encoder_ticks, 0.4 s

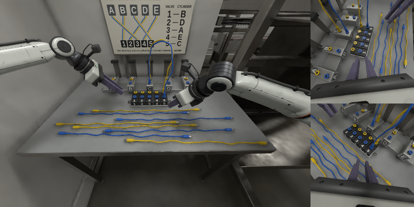R joints 77 44 -72 116 65 -73 34, 521 -85 97, 48 33 -82, 60 -80 3, 21. L joints 105 48 -104 82 120 -60 -40, 593 183 126, 24 -50 -83, -91 -40 -2, 21. Torso joints 308. Base. Head 0 43. Camera 153 0 442, 73 0 -68, 0 -100 0
2928,2543,1228,3370,2787,1213,2438,21,3241,2590,863,2976,3413,1363,1598,21,308,0,0,2048,2048,2537

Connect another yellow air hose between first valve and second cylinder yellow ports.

3010,2474,1208,3235,2999,1043,2187,21,3316,2586,801,3020,3336,1189,1602,21,307,0,0,2048,2048,2537
